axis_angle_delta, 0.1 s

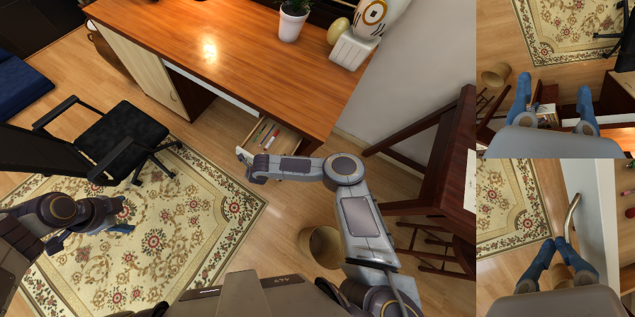R 413 -91 268, 34 1 -94, 70 -67 25, 0. L 268 297 524, 4 -5 -100, 92 39 2, 72. Base. Camera 215 -6 975, 36 -4 -93, -12 -99 0

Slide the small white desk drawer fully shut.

right position: 5.1 -4.7 0.0; rotation: -0.79 -0.57 -0.20 4.8
left position: 0.1 -0.1 0.0
base: 0.0 0.0 0.0
